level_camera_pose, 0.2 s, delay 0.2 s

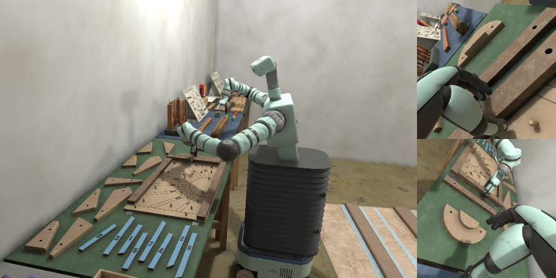R 105 444 1800, 0 100 0, -54 0 -84, 81, tips 13 -10 103, 18 89 104, 3 90 105. L -61 606 1458, 0 100 -1, -20 -1 -98, 42, tips 13 -12 105, 18 -66 105, 3 -66 106. Base. Camera 638, 1 32 95, 100 -4 0
R526611700500600500446500416081t500500500i500500500m500500500 L485651615500600499480499402042t500500500i500500500m500500500 B500500500

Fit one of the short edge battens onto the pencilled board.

L484647608498599489480488403041
